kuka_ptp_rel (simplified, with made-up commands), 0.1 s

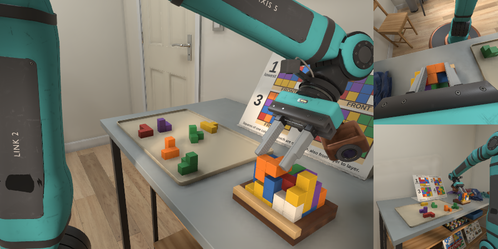R joints 37 1 113 -16 108 -21, 369 -308 114, -69 18 -70, 26 97 0, 43. Camera -19 -463 321, 68 64 -35, 68 -73 0

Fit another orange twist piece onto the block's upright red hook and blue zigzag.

PTP_REL {A1 0.00, A2 0.08, A3 0.08, A4 0.01, A5 -0.16, A6 0.05}
GRIP(40.8)
